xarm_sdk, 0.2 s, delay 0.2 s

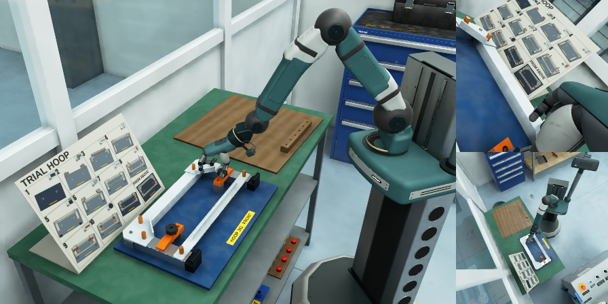R 582 -182 907, 14 -5 -99, 92 -35 15, 33, tips 20 13 124, 15 77 125, 6 44 74. Base. Camera 897 925 1746, -27 -79 -55, -95 32 1
arm.set_servo_cartesian([581.7, -181.7, 906.8, 171.3, 0.0, 69.2])
arm.set_gripper_position(290)
arm.move_thumb(19.9, 12.8, 124.4)
arm.move_index(14.7, 77.5, 124.9)
arm.move_middle(6.0, 43.7, 74.3)
base.move(0.0, 0.0, 0.0)

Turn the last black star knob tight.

arm.set_servo_cartesian([588.4, -204.0, 907.1, 171.2, -0.1, 67.3])
arm.set_gripper_position(215)
arm.move_thumb(12.6, 21.5, 123.8)
arm.move_index(14.5, 77.6, 124.9)
arm.move_middle(6.0, 43.7, 74.5)
